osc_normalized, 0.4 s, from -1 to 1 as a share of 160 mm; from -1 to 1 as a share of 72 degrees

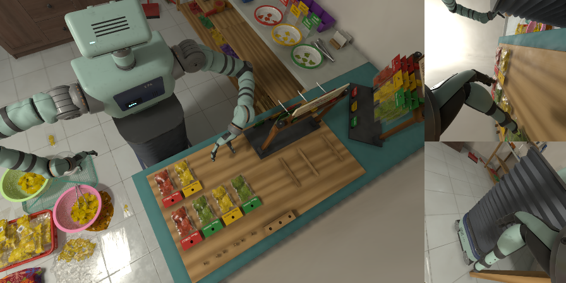R 63 -379 696, 1 0 -100, -50 87 -1, 81, tips 13 -10 103, 18 89 104, 3 90 105. L 430 197 877, 56 -21 -80, 16 98 -15, 81, tips 13 13 102, 18 -89 104, 3 -92 104. Base. Camera 663 -43 1749, -33 24 -91, 51 86 4

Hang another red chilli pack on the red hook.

[0.000, 0.000, 0.000, 0.000, 0.000, 0.000, -1.00, 0.000, 0.000, 0.000, 0.000, 0.000, 0.000, 0.000, 0.000, 0.000, -0.009, -0.577, -0.074, 0.035, 0.189, -0.005, -1.00, 0.000, 0.000, 0.000, 0.000, 0.000, 0.000, 0.000, 0.000, 0.000, 0.000, 0.000, 0.000]
